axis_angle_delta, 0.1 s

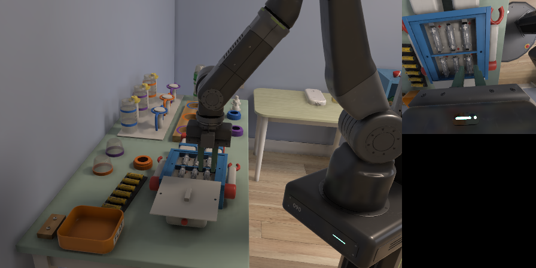R 327 -257 102, 0 0 -100, -78 63 0, 21. Base. Camera 776 386 585, -49 -75 -45, -85 53 4

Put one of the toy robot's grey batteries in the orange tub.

position: 0.0 0.0 -0.4; rotation: 0.10 0.06 0.99 0.3
base: 0.0 0.0 0.0
